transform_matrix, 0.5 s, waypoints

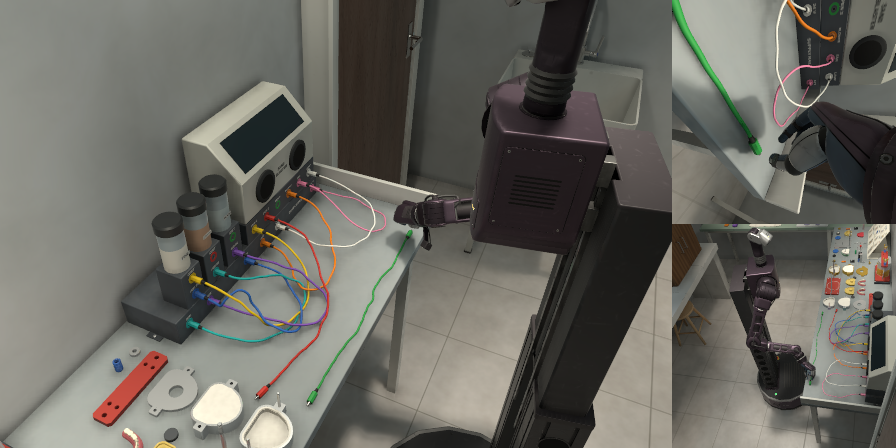R 258 -423 51, -14 -63 -76, 98 -22 0, 9, tips 12 24 104, 13 55 106, 6 36 62, -8 34 56, -17 33 50. Base. Camera 169 810 1012, 18 -76 -62, -97 -24 0
matrix: 0.168 0.976 -0.141 0.258 0.746 -0.219 -0.628 -0.423 -0.644 0.000 -0.765 0.051; gripper: 0.009; thumb: 0.012 0.024 0.104; index: 0.013 0.055 0.106; middle: 0.006 0.036 0.062; ring: -0.008 0.034 0.056; little: -0.017 0.033 0.050
base: 0.000 0.000 0.000

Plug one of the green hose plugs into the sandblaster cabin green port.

matrix: 0.156 0.979 -0.135 0.258 0.743 -0.206 -0.637 -0.426 -0.651 -0.001 -0.759 0.010; gripper: 0.010; thumb: 0.012 0.023 0.105; middle: 0.006 0.036 0.061; ring: -0.008 0.034 0.055; little: -0.018 0.033 0.050
